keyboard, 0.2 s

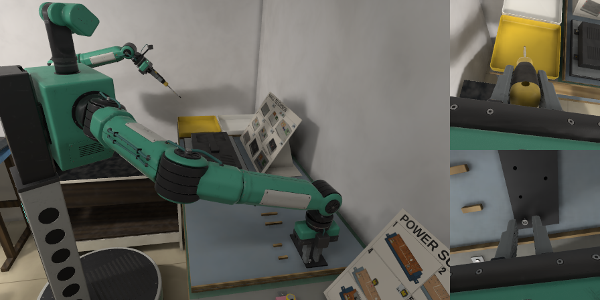R 263 647 621, 1 100 0, 98 -1 18, 21. L -347 383 1630, 70 70 13, 16 1 -99, 33. Base. Camera 684, 1 45 89, 100 -3 0

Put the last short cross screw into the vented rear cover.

R> f5 w1 L> x33
